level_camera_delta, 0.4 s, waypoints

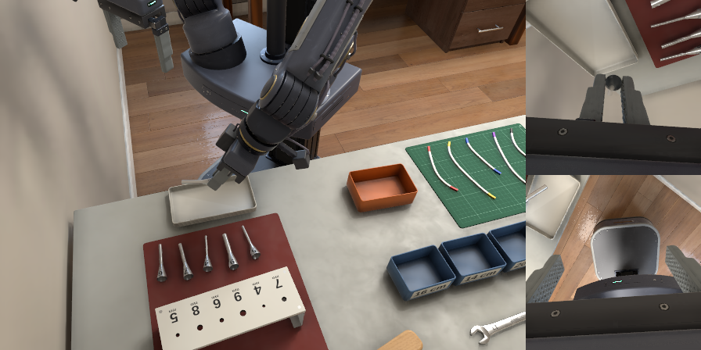R -213 415 642, 0 100 0, -79 0 61, 110. L -85 587 494, -55 83 2, -26 -15 -95, 16. Camera 1493, 0 76 65, 100 0 0

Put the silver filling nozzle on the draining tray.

R500500500500500500500 L503547527518482520484
